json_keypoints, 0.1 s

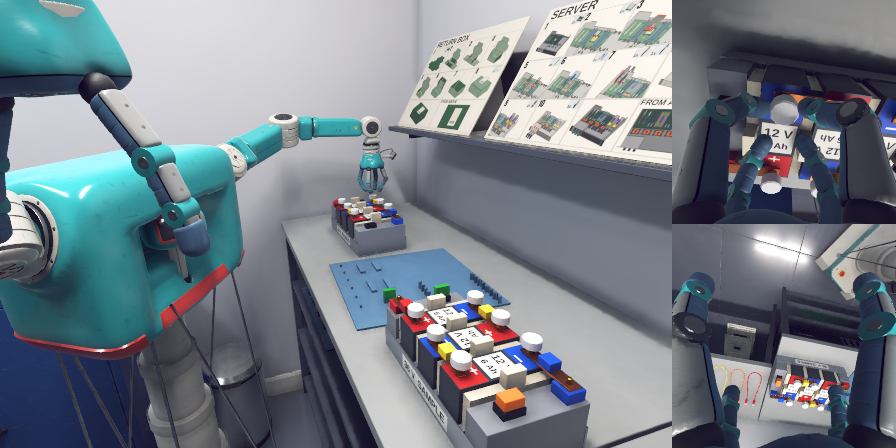R 387 -418 1275, -1 0 -100, 0 100 0, 126, tips 0 -73 123, 72 0 123, 0 72 123, -72 0 123. L 342 723 1012, 0 1 -100, 100 -9 0, 34, tips 0 24 123, 24 0 123, 0 -24 123, -24 0 123. Base. Camera 587 -578 1341, -27 91 -32, 96 27 -7
{"right": {"points": [388.1, -418.7, 1395.1, 387.1, -491.5, 1274.9, 387.7, -345.4, 1275.3], "thumb": [0.0, -72.6, 123.2], "index": [72.4, 0.0, 123.3], "middle": [0.0, 72.4, 123.3], "ring": [-72.4, 0.0, 123.3]}, "left": {"points": [341.4, 722.2, 1131.7, 368.6, 720.9, 1011.7, 314.5, 725.9, 1011.7], "thumb": [0.0, 24.1, 123.0], "index": [24.1, 0.0, 122.7], "middle": [0.0, -23.6, 122.9], "ring": [-23.7, 0.0, 123.1]}, "base": [0.0, 0.0, 0.000]}

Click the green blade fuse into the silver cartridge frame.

{"right": {"points": [388.3, -418.7, 1395.0, 387.3, -491.5, 1274.9, 387.9, -345.4, 1275.2], "index": [72.3, 0.0, 123.3], "middle": [0.0, 72.3, 123.3], "ring": [-72.3, 0.0, 123.3]}, "left": {"points": [341.7, 722.3, 1134.4, 369.0, 720.9, 1014.4, 314.4, 726.0, 1014.5], "thumb": [0.0, 24.0, 123.1], "index": [24.2, 0.0, 122.7], "middle": [0.0, -23.4, 123.0], "ring": [-23.2, 0.0, 122.6]}, "base": [-0.1, 0.0, 0.000]}
